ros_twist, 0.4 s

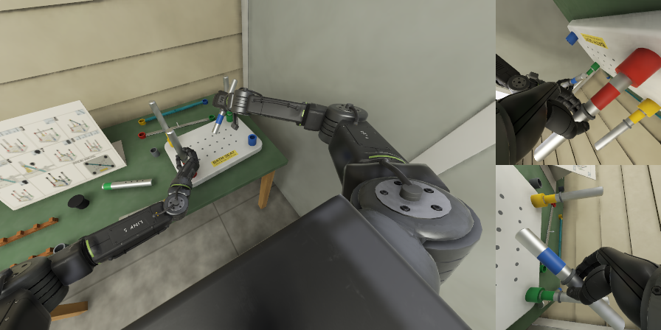R 691 -242 209, 57 -38 -73, 70 68 19, 19, tips 13 22 104, 17 54 105, 4 54 105, -11 53 102, -23 49 92. L 557 -10 171, 99 13 4, -13 99 2, 18, tips 12 -24 104, 18 -55 105, 4 -55 105, -11 -55 103, -23 -51 92. Base. Camera 117 -36 650, 49 -28 -82, -49 -87 0

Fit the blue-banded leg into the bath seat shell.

right_twist: {linear: {x: 0.000, y: 0.000, z: 0.000}, angular: {x: 0.00, y: 0.00, z: 0.00}}
right_gripper: {position: 0.004}
right_thumb: {thumb_x: 0.000, thumb_y: 0.000, thumb_z: 0.000}
right_index: {index_x: 0.000, index_y: 0.000, index_z: 0.000}
right_middle: {middle_x: 0.000, middle_y: 0.000, middle_z: 0.000}
right_ring: {ring_x: 0.000, ring_y: 0.000, ring_z: 0.000}
right_little: {little_x: 0.000, little_y: 0.000, little_z: 0.000}
left_twist: {linear: {x: 0.001, y: 0.001, z: -0.043}, angular: {x: 0.00, y: 0.00, z: 0.00}}
left_gripper: {position: 0.004}
left_thumb: {thumb_x: 0.001, thumb_y: -0.001, thumb_z: -0.003}
left_index: {index_x: 0.000, index_y: 0.000, index_z: 0.000}
left_middle: {middle_x: 0.000, middle_y: 0.000, middle_z: 0.000}
left_ring: {ring_x: 0.000, ring_y: 0.000, ring_z: 0.000}
left_little: {little_x: 0.000, little_y: 0.000, little_z: 0.000}
cmd_vel: {linear: {x: 0.000, y: 0.000}, angular: {z: 0.000}}
